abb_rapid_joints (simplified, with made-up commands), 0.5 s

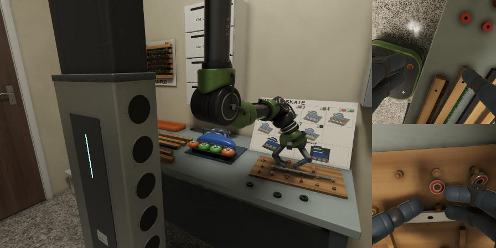R joints 14 -9 95 -39 -75 -103, 394 -368 51, 0 1 -100, -9 100 1, 21, tips 0 -20 130, 12 18 131, -12 18 131. L joints 75 -16 120 35 -84 121, 221 500 166, 1 0 -100, 97 23 0, 65, tips 0 42 146, 12 -40 147, -12 -41 146. Torso joints 710. Base. Camera -413 -450 426, 79 55 -26, 57 -82 -3
T_ROB_R: MoveAbsJ [14.2,-9.1,95.2,-38.7,-74.7,-102.6], v10, fine, tool0;
T_ROB_R: g_MoveTo 20.8;
T_ROB_R: Set_thumb [0.0,-19.6,129.7];
T_ROB_R: Set_index [11.5,18.3,130.9];
T_ROB_R: Set_middle [-11.5,18.3,131.2];
T_ROB_L: MoveAbsJ [75.2,-16.2,120.4,35.1,-84.1,120.8], v10, fine, tool0;
T_ROB_L: g_MoveTo 64.9;
T_ROB_L: Set_thumb [0.0,41.5,145.7];
T_ROB_L: Set_index [11.5,-40.4,146.9];
T_ROB_L: Set_middle [-11.5,-40.6,146.2];
Set_torso [710.0];
Set_base [0.0,0.0,0.0];

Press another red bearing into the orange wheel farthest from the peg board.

T_ROB_R: MoveAbsJ [13.8,-8.7,92.1,-39.2,-72.9,-100.6], v30, fine, tool0;
T_ROB_R: g_MoveTo 21.0;
T_ROB_R: Set_thumb [0.0,-19.7,129.7];
T_ROB_R: Set_index [11.5,18.9,130.9];
T_ROB_R: Set_middle [-11.5,18.4,131.1];
T_ROB_L: MoveAbsJ [75.1,-16.3,120.4,34.7,-83.8,120.6], v10, fine, tool0;
T_ROB_L: g_MoveTo 65.3;
T_ROB_L: Set_thumb [0.0,41.7,145.1];
T_ROB_L: Set_index [11.5,-40.7,146.9];
T_ROB_L: Set_middle [-11.5,-40.3,146.2];
Set_base [0.1,-0.1,0.0];
